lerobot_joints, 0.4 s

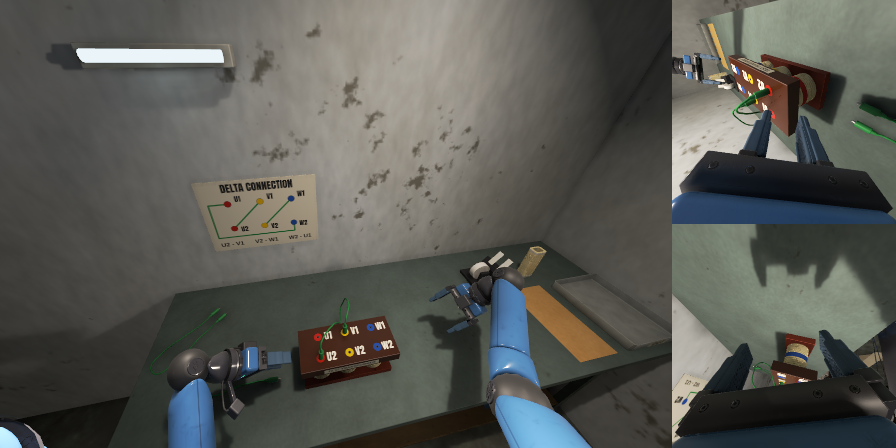R joints 20 42 58 36 -108 -134, 640 -286 150, 3 58 -81, -83 -44 -34, 94. L joints 26 -10 129 53 -101 5, 423 191 181, 46 -65 -61, 1 69 -73, 36. Torso joints 695. Base. Camera 119 10 839, 82 9 -56, 11 -99 0
{"right_j1.pos": 19.9, "right_j2.pos": 41.8, "right_j3.pos": 58.3, "right_j4.pos": 35.7, "right_j5.pos": -108.1, "right_j6.pos": -133.9, "right_grip.pos": 100, "left_j1.pos": 26.4, "left_j2.pos": -10.0, "left_j3.pos": 129.2, "left_j4.pos": 53.0, "left_j5.pos": -101.1, "left_j6.pos": 4.6, "left_grip.pos": 38, "t1.pos": 694.6, "forward.pos": 0.0, "left.pos": 0.0, "turn_left.pos": 0.0}

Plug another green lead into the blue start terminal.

{"right_j1.pos": 19.9, "right_j2.pos": 41.8, "right_j3.pos": 58.3, "right_j4.pos": 35.7, "right_j5.pos": -108.1, "right_j6.pos": -133.9, "right_grip.pos": 100, "left_j1.pos": 28.9, "left_j2.pos": -2.7, "left_j3.pos": 119.8, "left_j4.pos": 50.5, "left_j5.pos": -107.3, "left_j6.pos": 37.6, "left_grip.pos": 38, "t1.pos": 694.6, "forward.pos": 0.1, "left.pos": 0.0, "turn_left.pos": 0.0}
